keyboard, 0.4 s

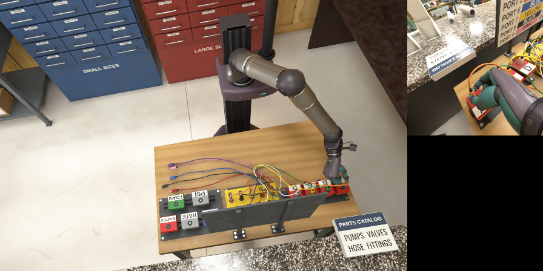R 482 1270 456, 60 70 -38, -66 17 -73, 2, tips 16 35 124, 16 59 125, 7 45 65, -10 42 58, -22 41 53. Base. Camera 1408, -10 86 50, 99 12 0

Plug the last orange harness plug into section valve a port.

> f5 w1 x2
